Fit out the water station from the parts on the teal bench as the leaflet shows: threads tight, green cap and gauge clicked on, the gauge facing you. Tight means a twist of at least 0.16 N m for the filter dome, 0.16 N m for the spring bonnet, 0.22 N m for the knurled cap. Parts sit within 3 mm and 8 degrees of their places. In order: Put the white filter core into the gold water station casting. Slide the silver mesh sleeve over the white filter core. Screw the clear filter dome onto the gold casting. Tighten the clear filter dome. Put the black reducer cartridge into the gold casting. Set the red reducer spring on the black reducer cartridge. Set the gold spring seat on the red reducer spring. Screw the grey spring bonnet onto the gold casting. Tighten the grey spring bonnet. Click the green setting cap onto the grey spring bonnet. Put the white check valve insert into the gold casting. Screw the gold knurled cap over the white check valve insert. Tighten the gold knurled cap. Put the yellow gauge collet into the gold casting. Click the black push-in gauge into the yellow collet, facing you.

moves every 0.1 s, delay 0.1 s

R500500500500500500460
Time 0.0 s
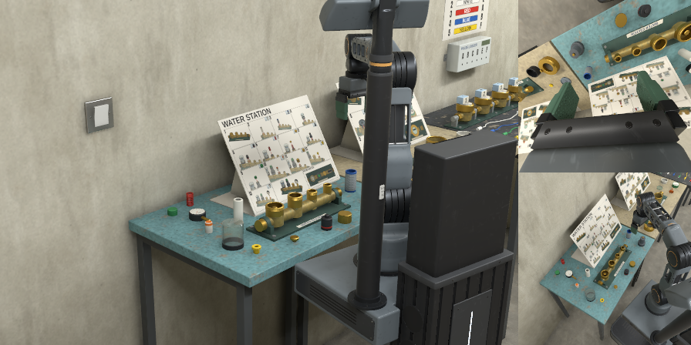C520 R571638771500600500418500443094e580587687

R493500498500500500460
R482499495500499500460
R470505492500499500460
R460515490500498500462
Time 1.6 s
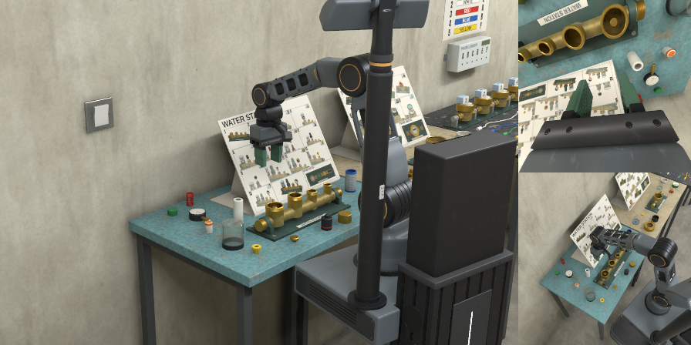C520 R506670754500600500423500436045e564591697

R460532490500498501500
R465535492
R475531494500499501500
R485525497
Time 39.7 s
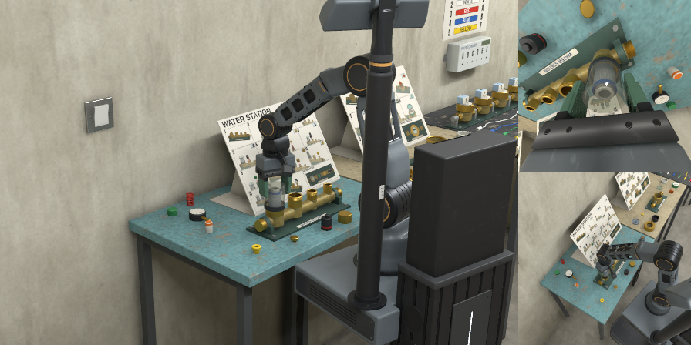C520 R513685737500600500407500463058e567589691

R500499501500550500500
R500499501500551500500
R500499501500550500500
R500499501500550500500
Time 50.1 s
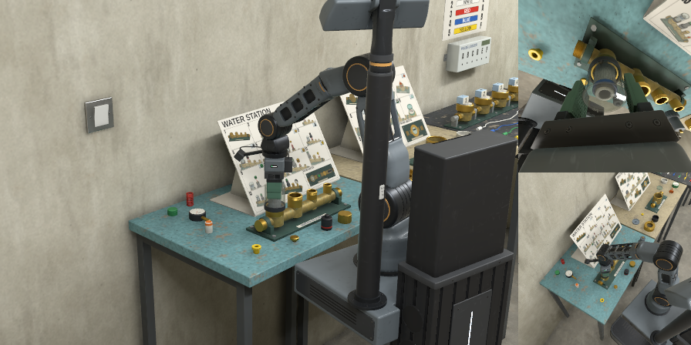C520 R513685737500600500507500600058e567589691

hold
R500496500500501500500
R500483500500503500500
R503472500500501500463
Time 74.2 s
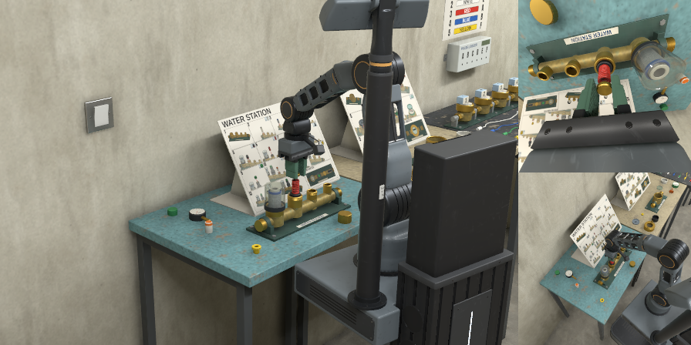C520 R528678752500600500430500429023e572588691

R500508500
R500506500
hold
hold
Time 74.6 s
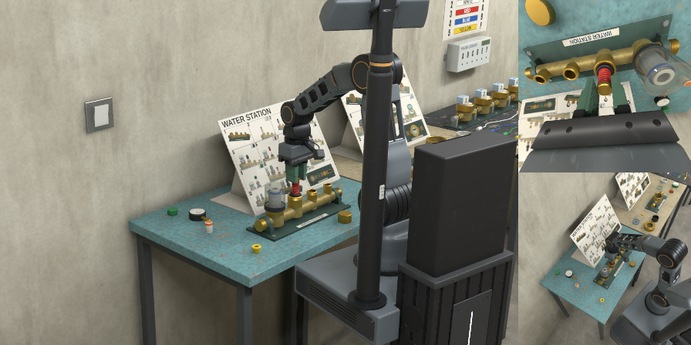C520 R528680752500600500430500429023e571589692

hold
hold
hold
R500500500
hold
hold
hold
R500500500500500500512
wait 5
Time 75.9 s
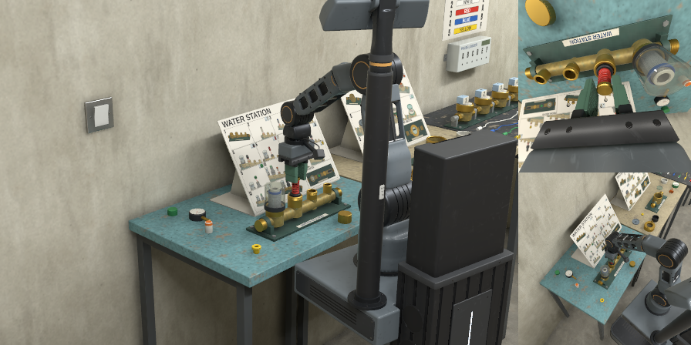C520 R528680752500600500430500429030e571589692

R501495501
R502483502500499500500
R509475505500497500519
R523475513500493500500
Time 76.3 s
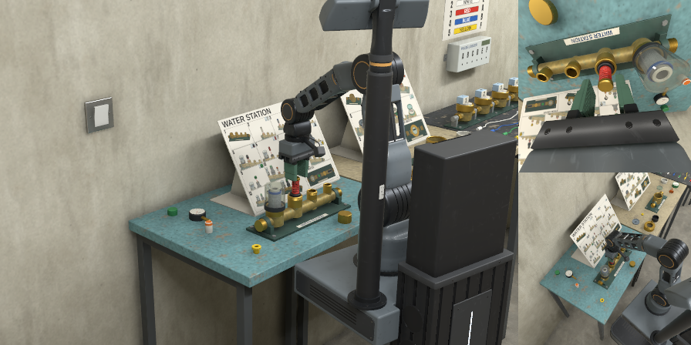C520 R529675753500600500431500428039e573588690

R534481521500489500500
R541491525499487500500
R543499526500486500500
R544505526500486499500
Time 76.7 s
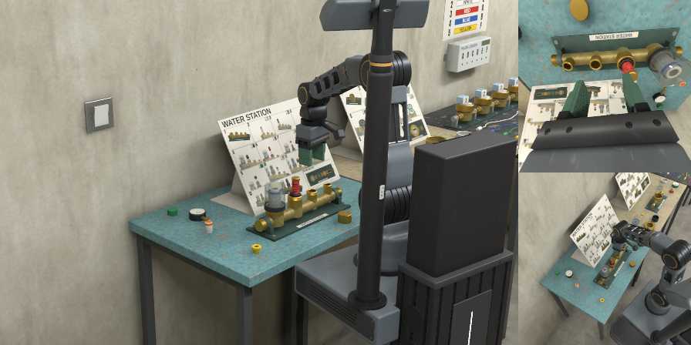C520 R542669760499600500442500419054e576588689

R543508526500486499500
R543510526500486499500
R543512526501486500500
R543512526501486500500
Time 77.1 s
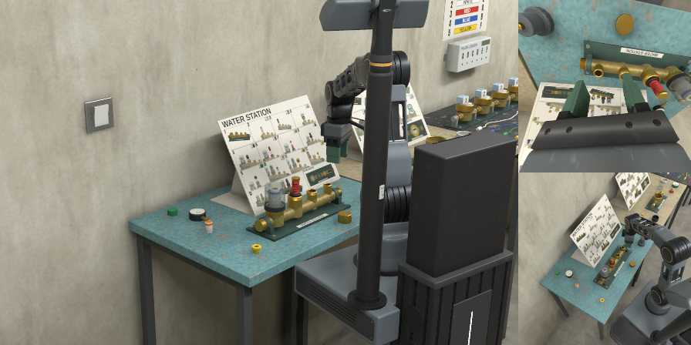C520 R561672772500600499460499408054e577589696

R543513526500486499500
R543515526500487499500
R541517525501487499500
R538520523501488499500
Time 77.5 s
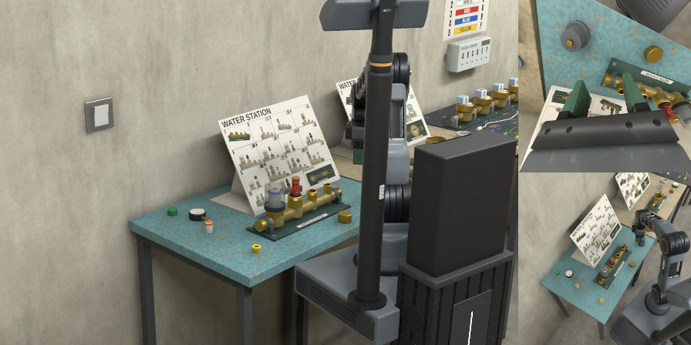C520 R580677783500600499480499402054e581592706

R530521518500490500500
R519520512500494500500
R509516506501497499500
R503510502
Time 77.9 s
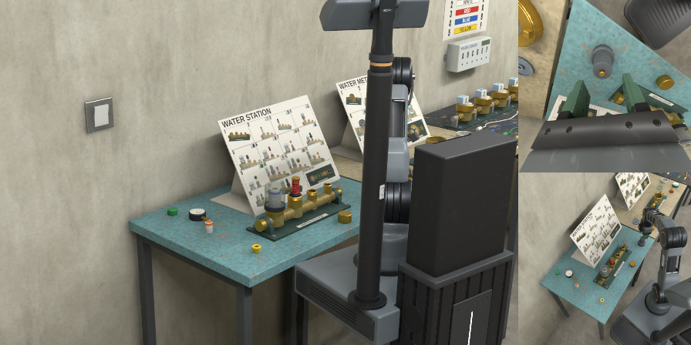C520 R593687791500600499495499400054e585597717

R501506500
R500503500
hold
hold
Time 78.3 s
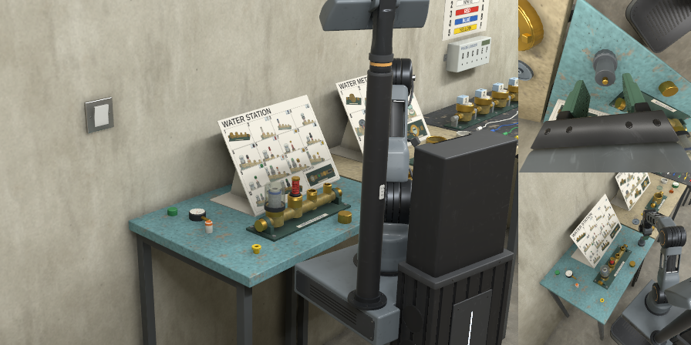C520 R594689791500600500496500400054e585597718

hold
hold
R499511500
R499522500
R499526500
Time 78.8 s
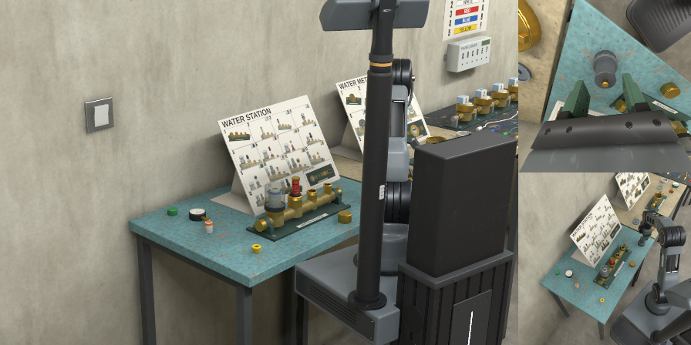C520 R593692791500600500496500400054e585598718

R500525499500500500476
R500519499
R500511500
R500505500
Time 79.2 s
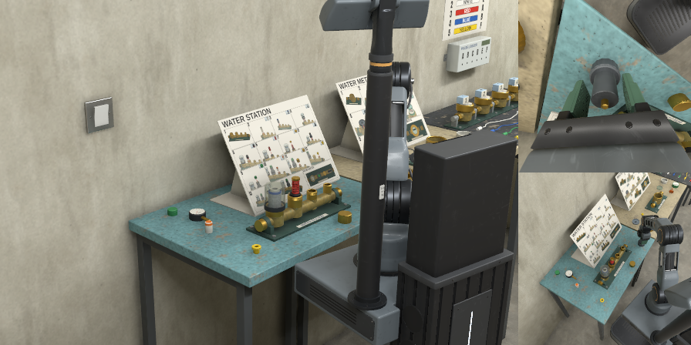C520 R593702791500600500496500400050e586601723

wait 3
R500500500500500500492
hold
hold
R497485498500497500500
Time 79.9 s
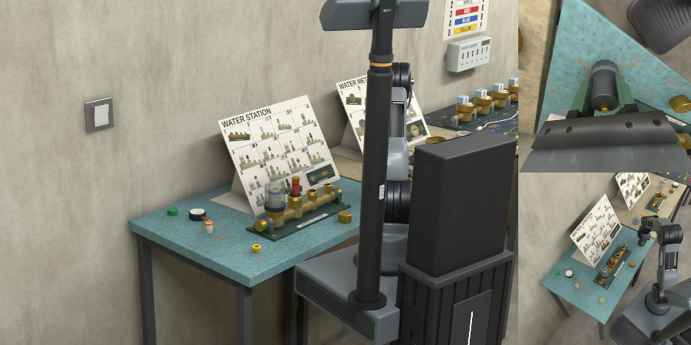C520 R593702791500600500496500400035e586601724

R492470495500493500500
R481463489500484500500
R470465483499474500500
R463468478499467500500
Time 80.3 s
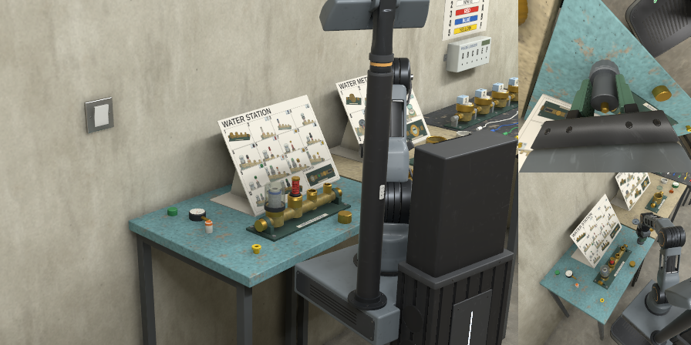C520 R587690788500600500514500401035e584597717

R460472476500464501500
R459476475500463501500
R458479475500463500500
R458479475500463500500
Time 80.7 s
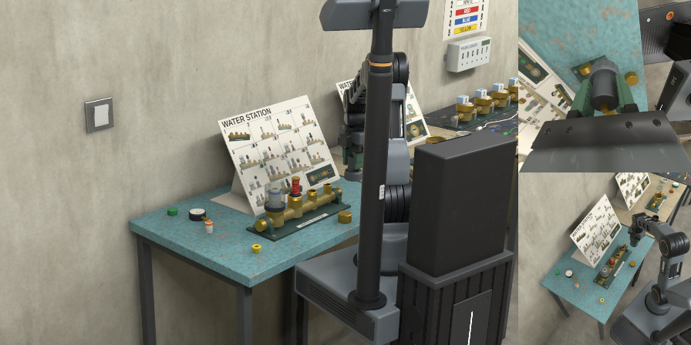C520 R570678777500600500564500423035e579591703

R458480475499462500500
R458480475499462500500
R459480476499463501500
R458480476500463501500
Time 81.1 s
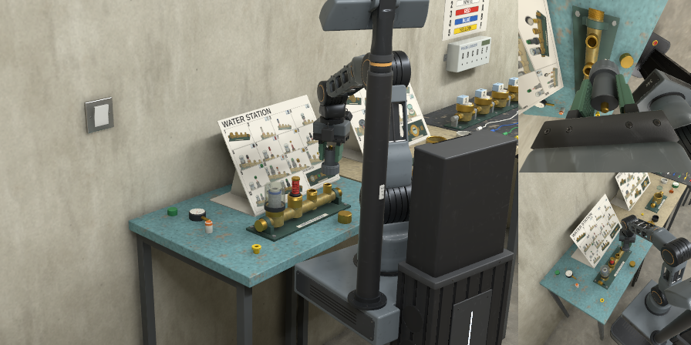C520 R551669766501600500595499470035e577588692

R458482476500463501500
R460487476499464500500
R465493479499468500500
R475501486500478501500
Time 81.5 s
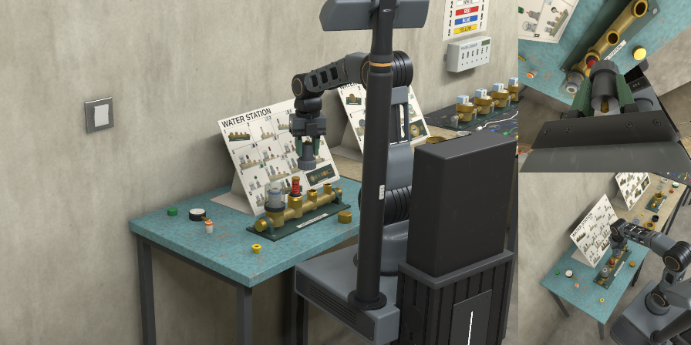C520 R532662755501600500596499529035e576587687

R484507492500486501500
R493509496
R498508499500498500500
hold
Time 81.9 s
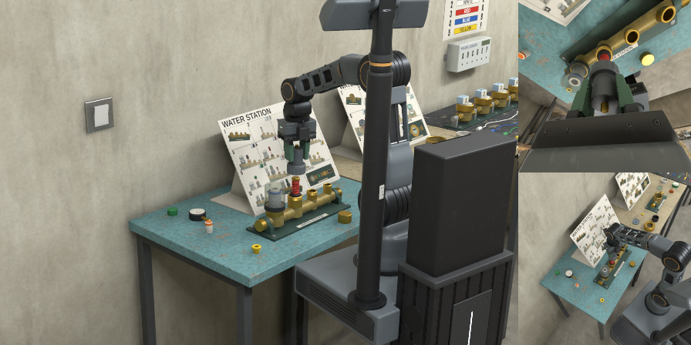C520 R528665752500600500591500541035e575588687

R500501500
hold
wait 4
R499505501
R498512501
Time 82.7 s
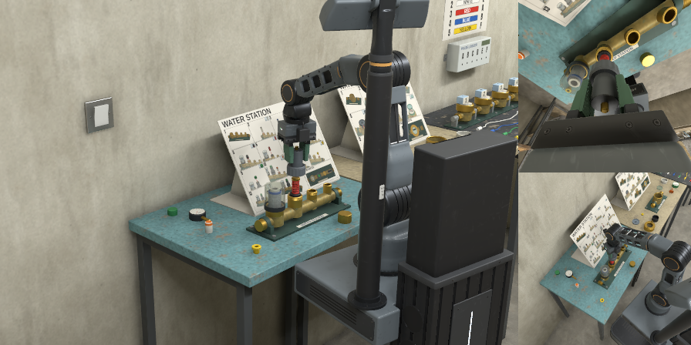C520 R528666752500600500591500542035e575588687

R499518501
R500522500
R500525500
R500524500
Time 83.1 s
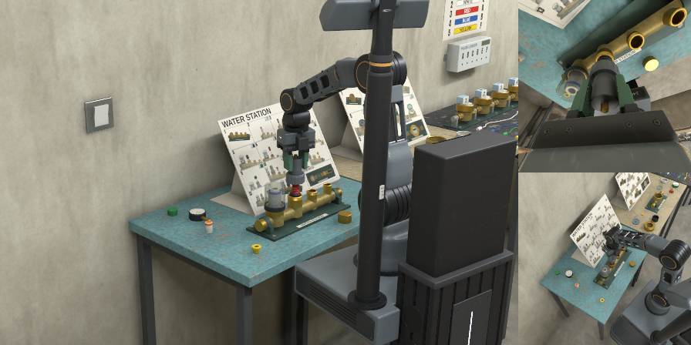C520 R527673752500600500591500542035e573588690

R500519500
R500513500
R500509500
R500507500
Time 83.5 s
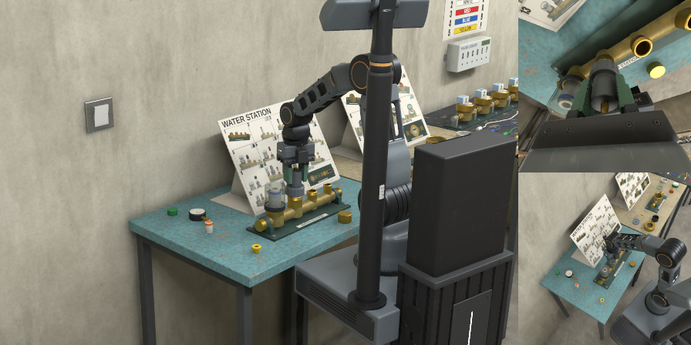C520 R527682753500600500591500542035e571589693

hold
hold
hold
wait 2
R500501500500507500500
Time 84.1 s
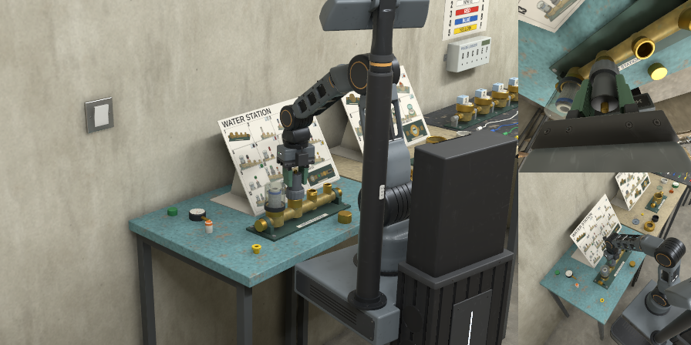C520 R527683752500600500591500542035e570589694

R500501500500516500500
R500501500500531500500
R500501500500545500500
R500501500500551500500
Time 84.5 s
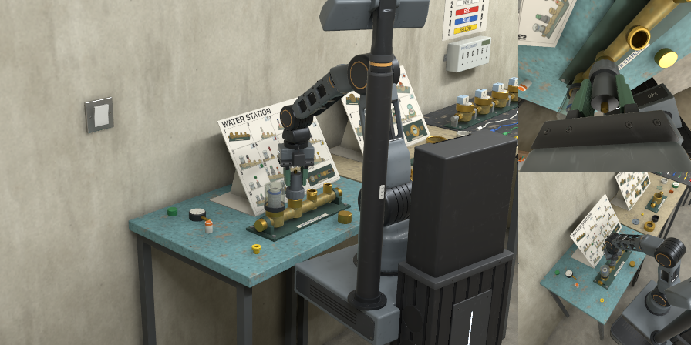C520 R527683753500600500600500508035e570589694

R500501500500553500500
R499501500500553500500
R499501500500552500500
R499501500500552500500
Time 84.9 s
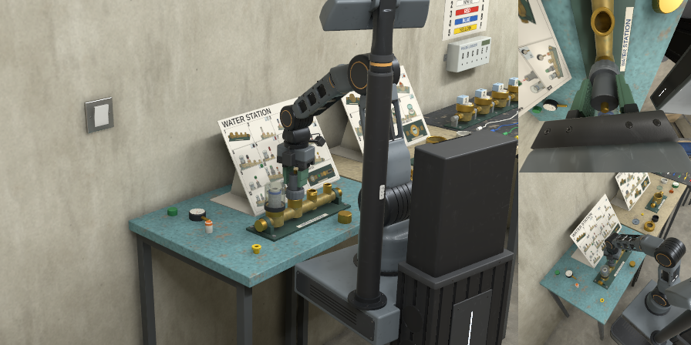C520 R528683752500600500576500435035e570589694

R499501500500553501500
R499501500500553501500
R499501501500553500500
R499501501500552501500
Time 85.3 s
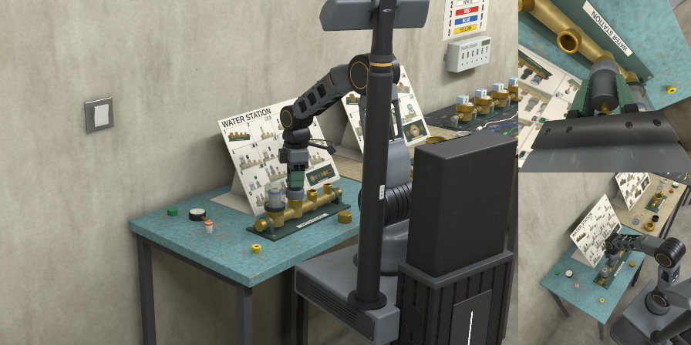C520 R528683752500600500506500400035e570589694

R499501501500552501500
R499501501500553501500
R499501501500554501500
R499501501500553501500
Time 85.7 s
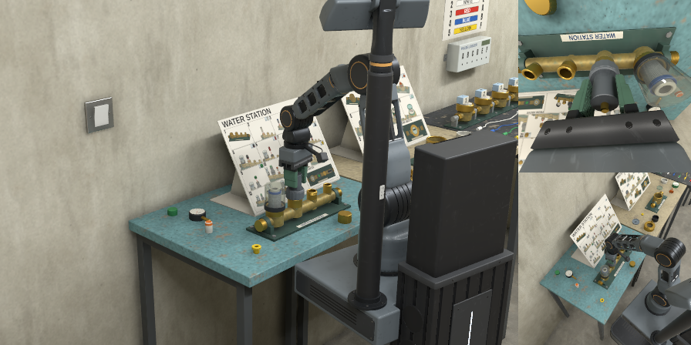C520 R528684752500600500426500433035e570589694

R499501501500552501500
R499501501500553501500
R499500501500553500500
R499500501500553500500
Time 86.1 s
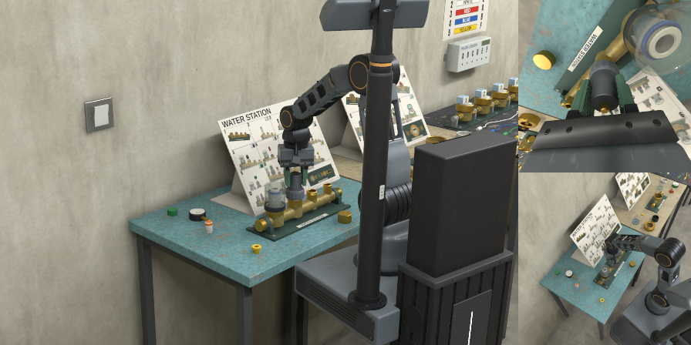C520 R528684752500600500400500496035e570589694

R499500502500553501500
R500500502500553500500
R500500501500553500500
R500500501500552500500
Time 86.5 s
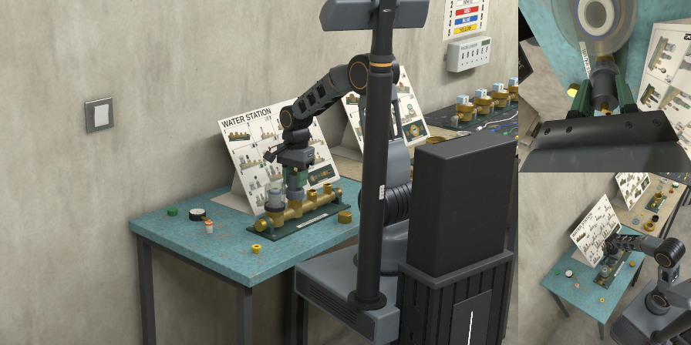C520 R527684752500600500427500569035e570589694

R500500501500552500500
R500500501500552500500
R500500501500552500500
R500500501500552500500
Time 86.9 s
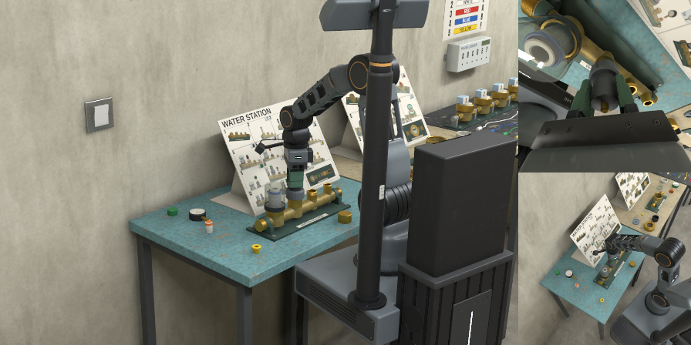C520 R527684752500600500508500600035e570589694

R500500501500551500510
R500500501500541500509
R500500501500529500500
R500500500500516500500
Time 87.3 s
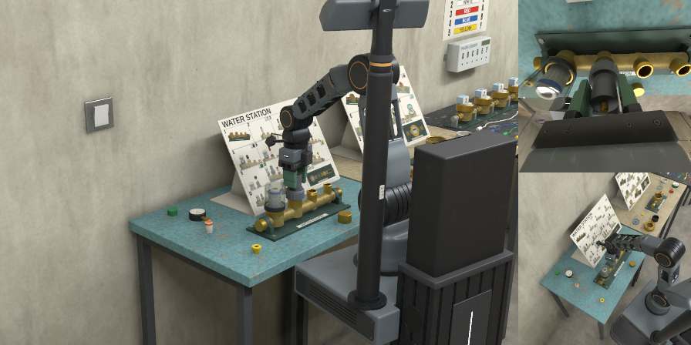C520 R527684753500600500562500579045e570589694

hold
hold
hold
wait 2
R500500500500477500500
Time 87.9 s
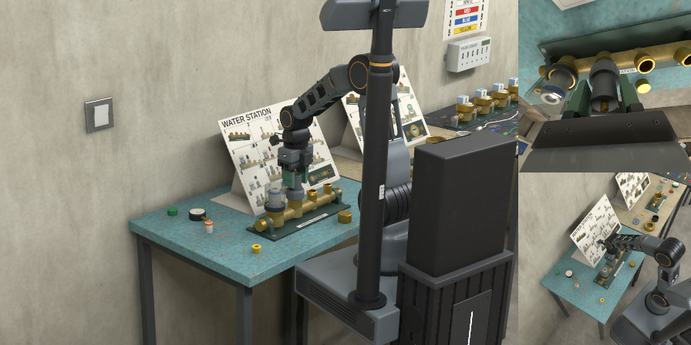C520 R527684753500600500569500573044e570589694

R500500500500455500500
R500500500500447500500
R500500500500446500500
R500500500500447500500
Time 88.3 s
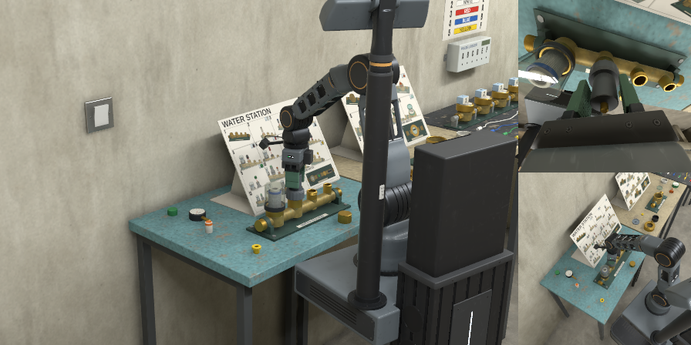C520 R527684753500600500521500598044e570589694

R500500500500447500500
R500500500500446500500
R500500500500447500500
R500500500500447500500
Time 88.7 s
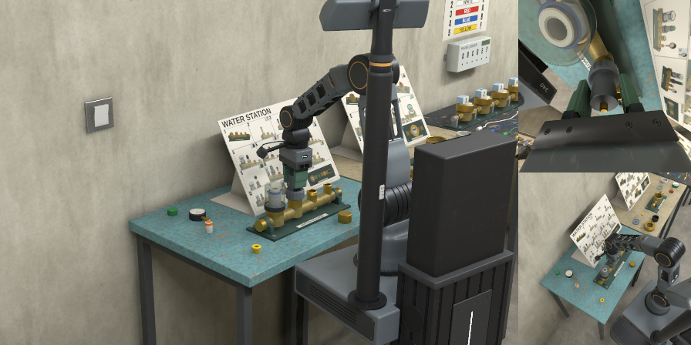C520 R527684753500600500443500582044e570589694

R500500500500447500500
R500500500500447500500
R500500500500447500500
R500500500500446500500
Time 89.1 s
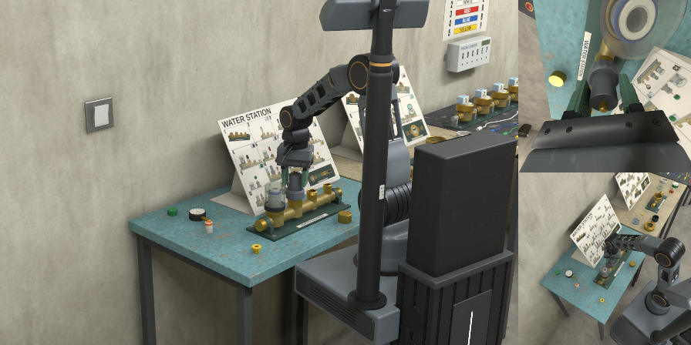C520 R527684752500600500401500516044e570589694

R501500500500446500500
R501500500500447500500
R500500500500447500500
R500500500500447500500
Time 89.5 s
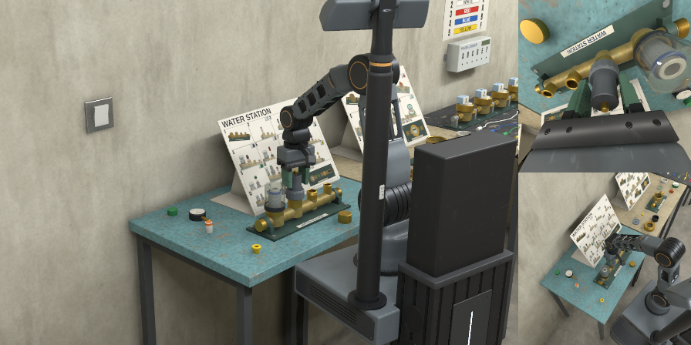C520 R527684752500600500421500438044e570589694

R500500500500447500500
R500500500500447500500
R500500500500446500500
R500500500500447500500
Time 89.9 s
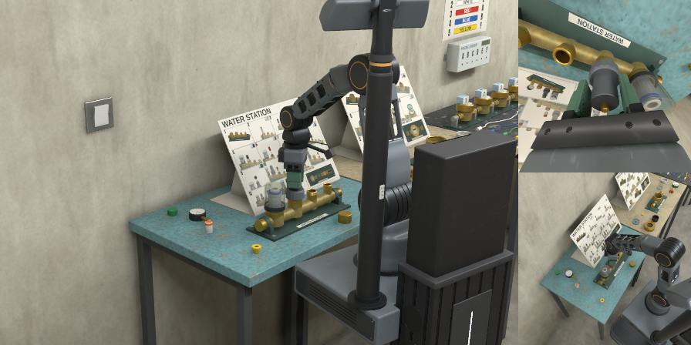C520 R527684752500600500491500400044e570589694

R500500500500450500486
R500500500500459500500
R500499500500470500500
R500499500500484500500
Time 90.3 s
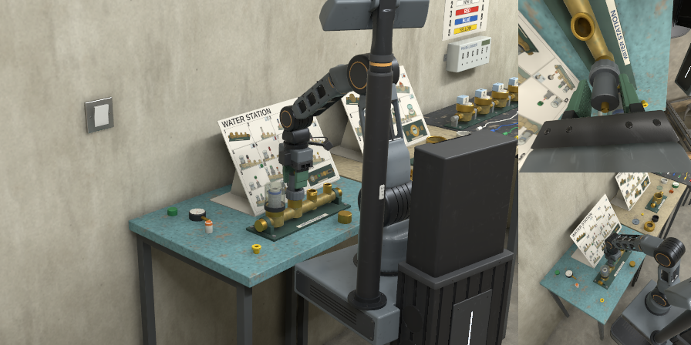C520 R527684752500600500560500420044e570589694

hold
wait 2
R500500501500500501492
hold
hold
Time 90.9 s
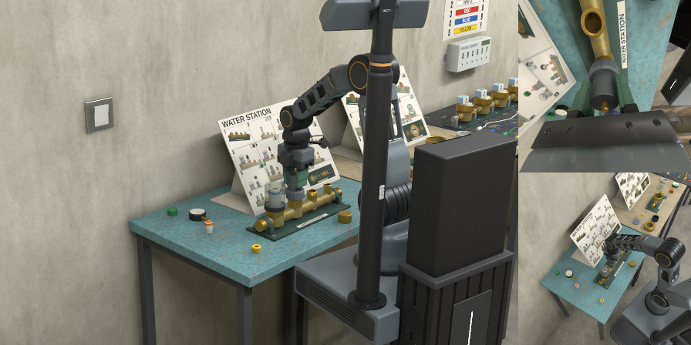C520 R527684752500600500571499429035e570589694

R499500501500523500500
R499500501500545500500
R500500501500553500500
R500500501500555500500
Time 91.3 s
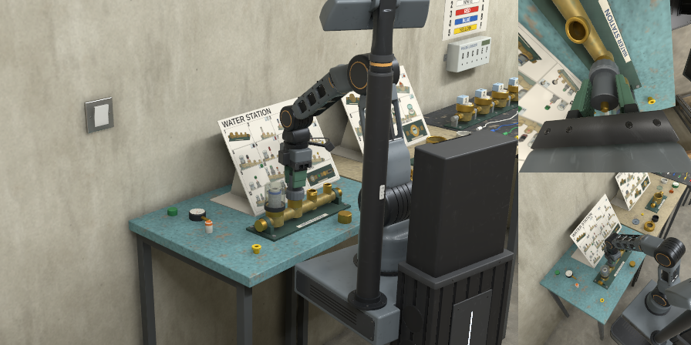C520 R527684752500600499535499406035e570589694

R500500501500554500500
R500500501500554500500
R500500501500554500500
R500500501500554500500
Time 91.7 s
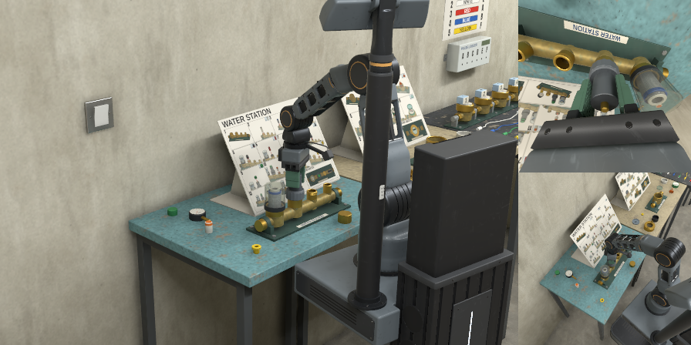C520 R527684752500600500456500410035e570589694

R500500501500554500500
R500500501500555500500
R500500501500555500500
R500500501500554500500
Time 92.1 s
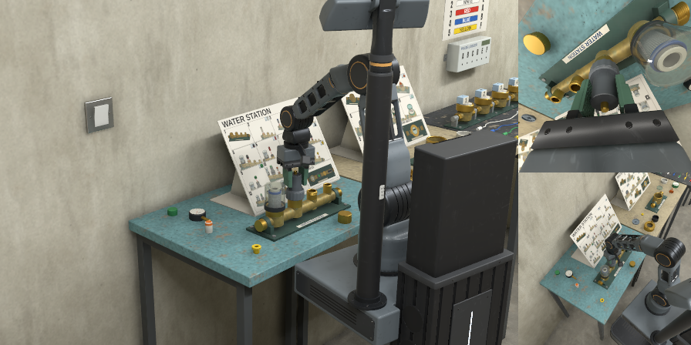C520 R527684752500600500402500481035e570589694

R500499501500554500500
R500499501500554500500
R500499501500554500500
R500499501500555500500
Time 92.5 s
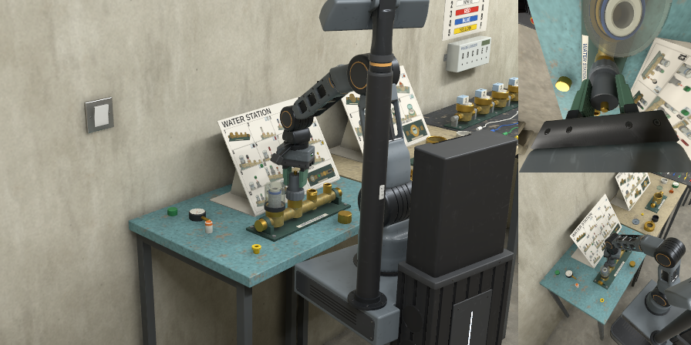C520 R527684752500600500413500549035e570589694

R500499501500554500500
R500499501499554500500
R499499501499554500500
R499499501500555500500
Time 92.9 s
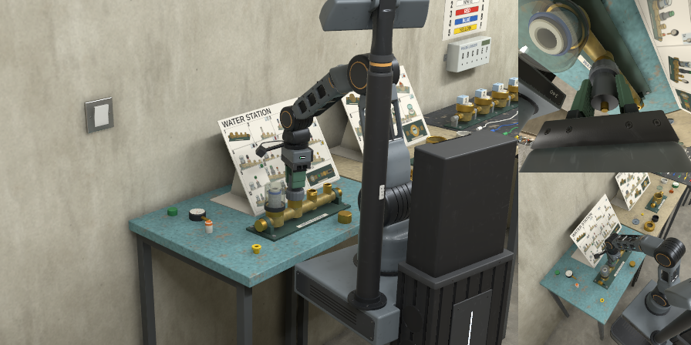C520 R528684752500600500487500599035e570589694

R499499501500554500500
R500499501500552501510
R500499501500543501500
R500499501500530500500
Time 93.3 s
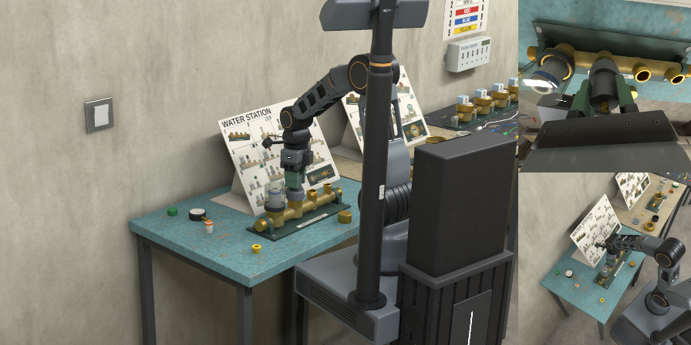C520 R528684752500600500552500586035e570589694

R499499501500516500500
R500500500499506500500
hold
R500500500
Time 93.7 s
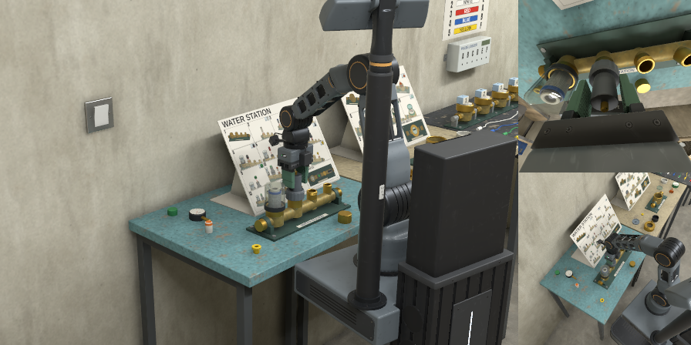C520 R527684753500600500569500573045e570589694

hold
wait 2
R500500500500477500500
R500500500500455500500
R500500500500447501500
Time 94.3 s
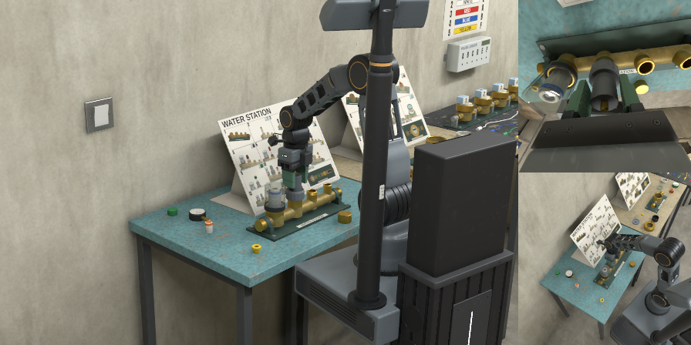C520 R527684753500600500558500582045e570589694

R500500500500447501500
R500500500501446500500
R500500500501447500500
R500499500500447500500
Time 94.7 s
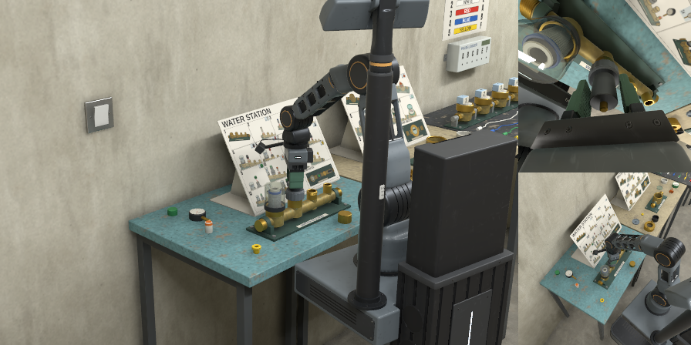C520 R527684753500600500481500598045e570589694

R501499500500447500500
R500500500500447500500
R500500500500446500500
R500500500500446500500
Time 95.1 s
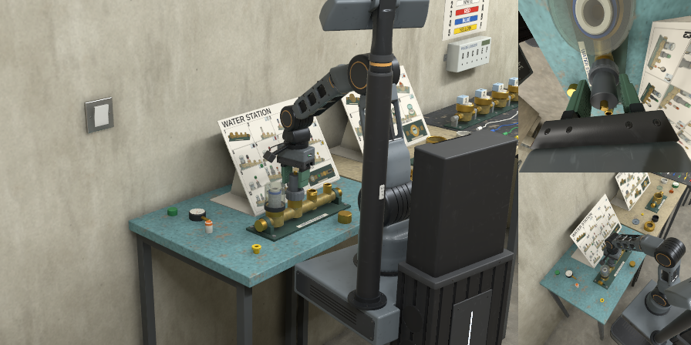C520 R527684753500600500416500554045e570589694

R500500500500446500500
R500500500500447500500
R500500500500447500500
R500500500500446500500
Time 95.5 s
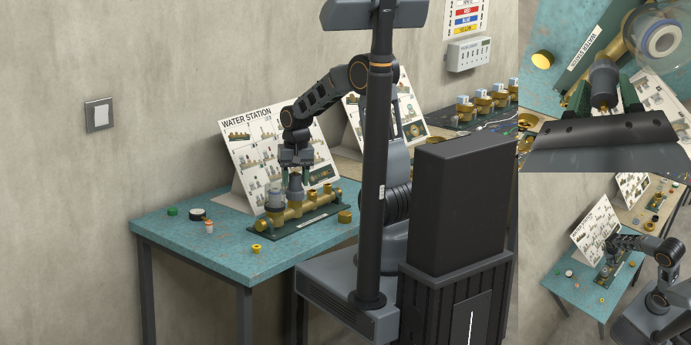C520 R527684752500600500403500475045e570589694

R500500500501446500500
R500500500501447500500
R500500500500447500500
R500500500500447500500
